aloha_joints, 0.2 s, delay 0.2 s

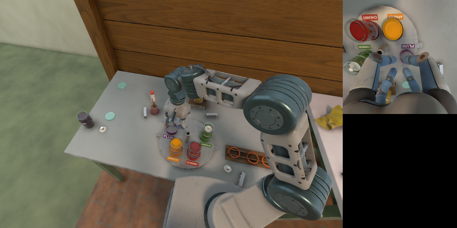R joints 53 -111 33 86 0 62 15, 389 243 139, -1 -1 -100, 72 69 -1, 30, tips 0 -25 158, 24 0 157, 0 24 157, -24 0 157. Torso joints 595. Base. Camera 10 180 756, 56 13 -82, 23 -97 0
[0.919, -1.943, 0.579, 1.494, 0.001, 1.079, 0.258, 0.19, 0.000, -0.025, 0.158, 0.024, 0.000, 0.157, 0.000, 0.024, 0.157, -0.024, 0.000, 0.157, 0.595, 0.000, 0.000, 0.000]

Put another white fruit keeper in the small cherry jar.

[0.662, -1.837, 0.754, 1.259, 0.002, 1.131, 0.424, 0.19, 0.000, -0.025, 0.158, 0.024, 0.000, 0.157, 0.000, 0.025, 0.157, -0.024, 0.000, 0.157, 0.595, 0.000, 0.000, 0.000]
